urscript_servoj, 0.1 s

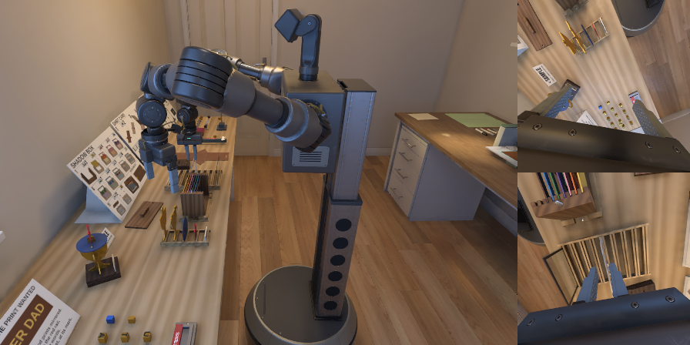R joints 104 26 -126 99 -59 8 -113, 537 -238 152, 0 0 -100, 100 6 0, 22. L joints 130 41 -124 112 -74 25 -153, 485 321 340, 0 0 -100, -77 63 0, 110. Torso joints 755. Base. Camera 187 1109 793, 2 -88 -47, -100 -3 1
servoj([1.8195, 0.4620, -2.1932, 1.7209, -1.0366, 0.1471, -1.9774]) # right
rq_move(205) # right
servoj([2.2705, 0.7106, -2.1566, 1.9541, -1.2958, 0.4393, -2.6779]) # left
rq_move(0) # left
set_torso([0.755])
set_base([0.000, 0.000, 0.0000])

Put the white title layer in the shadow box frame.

servoj([1.8005, 0.4814, -2.1993, 1.7002, -1.0322, 0.1366, -2.0145]) # right
servoj([2.2698, 0.7119, -2.1573, 1.9552, -1.2952, 0.4380, -2.6779]) # left
set_base([0.000, 0.000, -0.0002])
